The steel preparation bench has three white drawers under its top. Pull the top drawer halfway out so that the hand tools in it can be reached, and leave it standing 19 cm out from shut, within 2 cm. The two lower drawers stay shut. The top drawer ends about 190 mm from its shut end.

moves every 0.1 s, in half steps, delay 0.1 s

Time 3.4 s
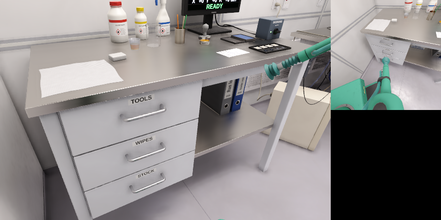C532 R552534341439566544556497583040e549441237

hold
R499508507501502501500
R495520517506502503500
R492536528510504504500
R488548538511508506500
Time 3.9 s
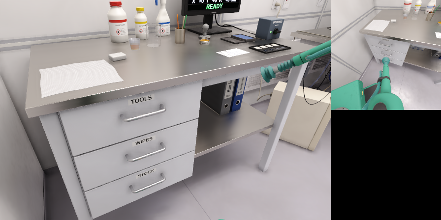C532 R551537343438564546557496582040e550441239

R485562547514510505500
R485574553518510507500
R485582555520510508500
R487582557520512508500
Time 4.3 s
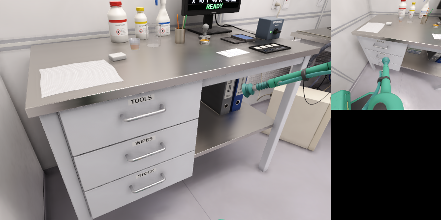C532 R548552354438555556562490578040e558442250

R487584554520512508500
R488584552520512508500
R487584554520514508500
R485582555523514508500
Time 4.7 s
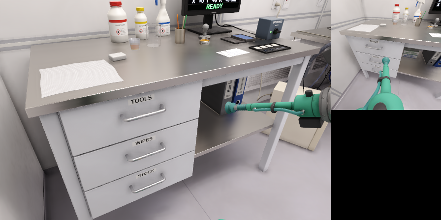C532 R544573367440540569570484570040e572455278

R484580557523514508500
R484578560524516510500
R482572561524516510500
R481562560524514510500
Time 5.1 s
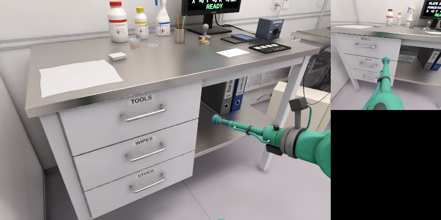C532 R541588378444526579576479561040e576472295

R478552560524514510500
R477540561521516510500
R475526557521514510500
R478512546518510507500
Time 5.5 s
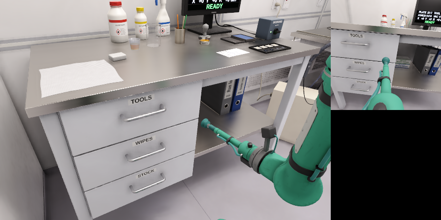C532 R536599392451508587583475550040e572495310

R485502533511508506500
R493496516506506503500
R499496504
hold
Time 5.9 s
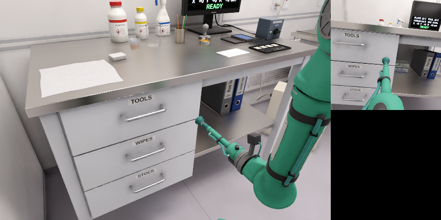C532 R533601397455500589586474544040e566505315

hold
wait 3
R501496501
hold
hold
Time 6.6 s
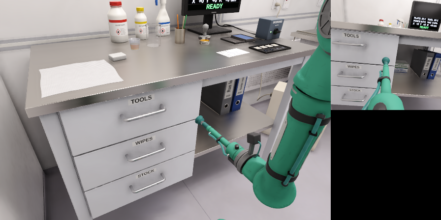C532 R533600398455500589586474544040e566505315

R490498516
R482498536500500500460
R474498553
R470498560
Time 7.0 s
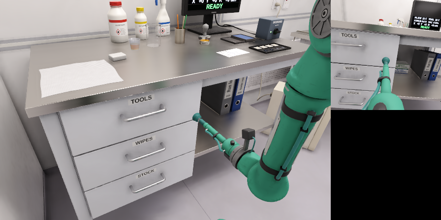C532 R529600405455500589586474544040e563506317

R474498550500500500500
R483498531
R489498520
R493498516
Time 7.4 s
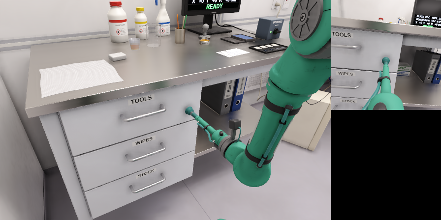C532 R525600413455500589586474544000e560507320

R497498509
hold
hold
hold
hold
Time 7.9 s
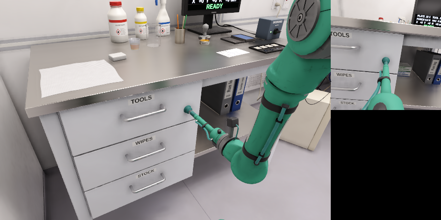C532 R524600414455500589586474544000e559507321

R501502499
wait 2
R504502493
R508502486
R517502469
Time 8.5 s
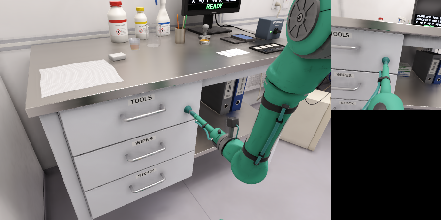C532 R524600414455500589586474544000e559507321

R525502452
R535502436
R537502427
R540502422
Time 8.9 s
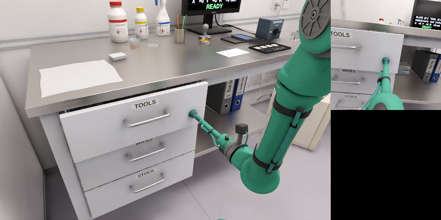C532 R529600405455500589586474544000e562506319

R543502419
R544502417
R544504417
R540502422
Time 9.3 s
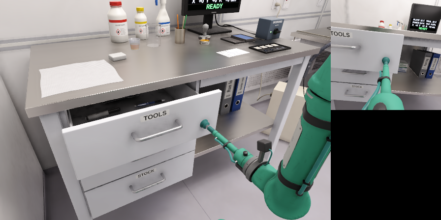C532 R537600389454500589586473544000e569504312

R537502427
R532502439
R528502449
R521502462
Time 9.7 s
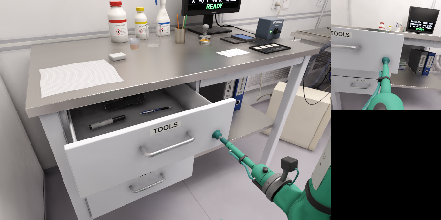C532 R544600376455500589586473544000e577504305

R514502474
R507502484
Re529506548
Re529504548
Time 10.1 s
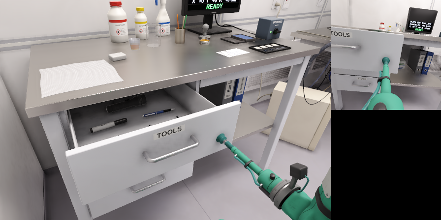C532 R546600372455500589586473544000e580504303

Re529504548
Re529504548
R504502493
R504502493499500501530
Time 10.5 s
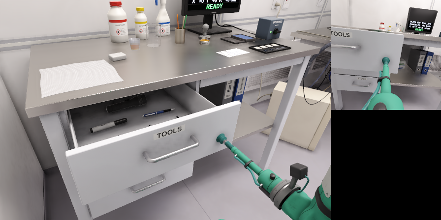C532 R546600372455500589586473544000e581504305

Re520506534
Re523506534
Re516504518
hold
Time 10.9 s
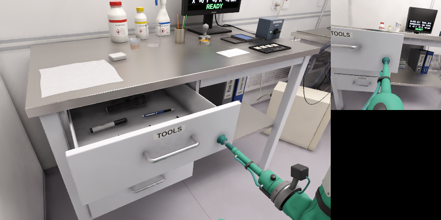C532 R546600371455500589586474544040e583504308

hold
R501500499
R504498493500496500500
R510498484500492500500
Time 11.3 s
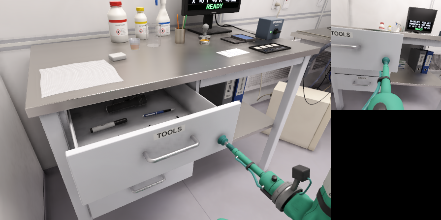C532 R547601371454500589586474544040e584504308

R519498471500488500500
R528498463500484500500
R538498458500480500500
R545498457500478500500
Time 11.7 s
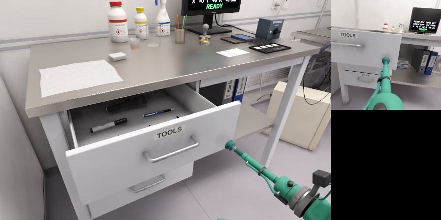C532 R551600364446500584581474552040e593504303

R548498460500480500500
R542498466500484500500
R532500476500488500500
R524500484500492500500
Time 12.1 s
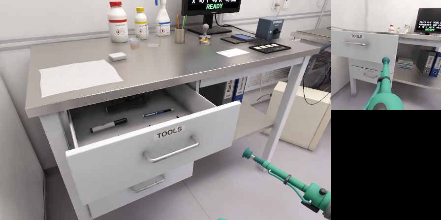C532 R561600356435500576574474562040e606504295

R513500490
R504498496500498500500
hold
hold
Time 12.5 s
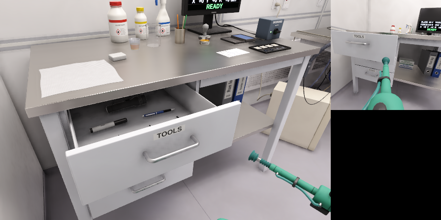C532 R563601354433500574572474565040e609505293

hold
hold
hold
R499496501
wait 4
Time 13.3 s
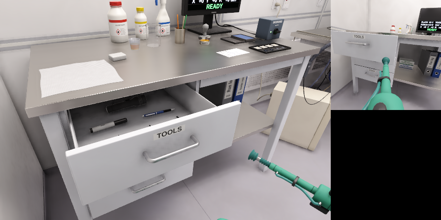C532 R563600354433500574572474565040e609504293

hold
hold
hold
hold
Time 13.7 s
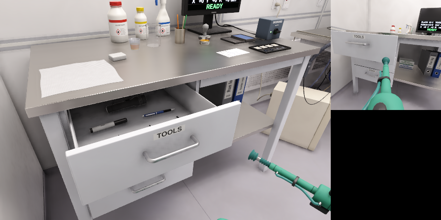C532 R563600354433500574572474565040e609504293

hold
hold
hold
hold
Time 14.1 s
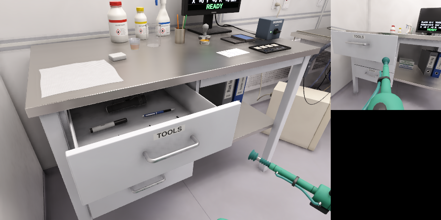C532 R563600354433500574572474565040e609504293

done
